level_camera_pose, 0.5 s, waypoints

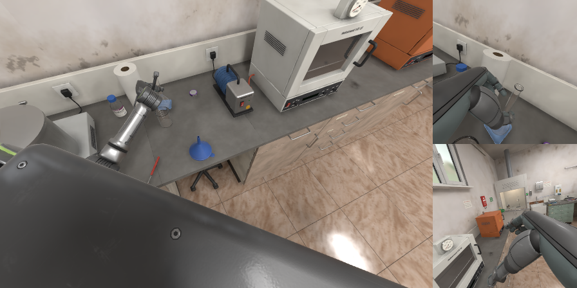R 601 149 298, -5 61 79, 92 -29 28, 114, tips 18 -13 147, 25 124 148, 5 125 149, -15 125 145, -33 123 122. L -312 608 731, 25 62 74, 93 5 -36, 26, tips 18 -25 148, 18 -86 149, 7 -52 88, -11 -48 79, -26 -46 71. Camera 752, 0 85 53, 100 0 0
R650537325495561579592471528114t500500500i500500500m500500500r500500500l500500500 L422652433525562574593505464026t500500500i500500500m500500500r500500500l500500500

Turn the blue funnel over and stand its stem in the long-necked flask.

R650537324495561579592471528114 L425648406548562563579501439028t500501500i500499500
